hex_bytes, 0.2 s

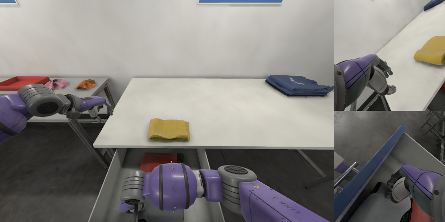R -106 598 90, 42 91 -1, -91 42 0, 7, tips 15 36 124, 23 58 125, 6 58 124, -10 43 56. L -278 346 371, 5 99 16, -34 17 -93, 32, tips 15 -23 124, 23 -70 126, 6 -71 125, -10 -40 66. Base. Head 0 40. Camera 1289, 0 65 76, 100 0 0

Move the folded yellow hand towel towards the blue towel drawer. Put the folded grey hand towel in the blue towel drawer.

8098C98228368017FFFFF800800800800800800800800800800800800800800800800800800A98800800800800800800800800800800800800800800800800800
